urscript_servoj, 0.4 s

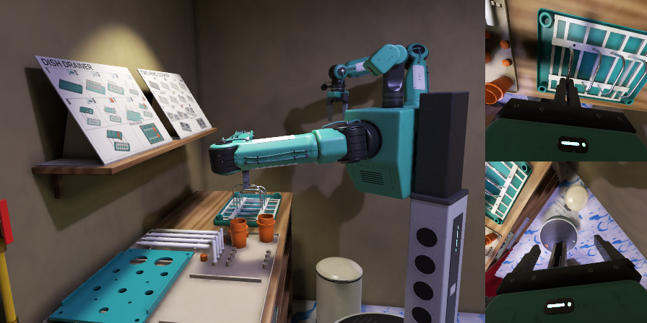R joints 162 37 -132 121 -39 79 -123, 400 -180 424, 0 0 -100, 0 -100 0, 110. L joints 83 52 -83 107 86 -93 91, 563 266 155, -1 0 -100, 60 -80 -1, 4. Torso joints 601. Base. Camera -530 1232 546, 74 -64 -19, -66 -75 -4
servoj([2.8312, 0.6456, -2.2954, 2.1036, -0.6738, 1.3768, -2.1516]) # right
rq_move(0) # right
servoj([1.4409, 0.9120, -1.4427, 1.8697, 1.5020, -1.6238, 1.5914]) # left
rq_move(245) # left
set_torso([0.601])
set_base([0.000, 0.000, 0.0000])

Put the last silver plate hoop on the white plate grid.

servoj([2.8316, 0.6468, -2.2956, 2.1046, -0.6736, 1.3767, -2.1515]) # right
servoj([1.3927, 0.8791, -1.4606, 1.8311, 1.4501, -1.5736, 1.5861]) # left
rq_move(254) # left
set_base([0.000, 0.000, -0.0005])
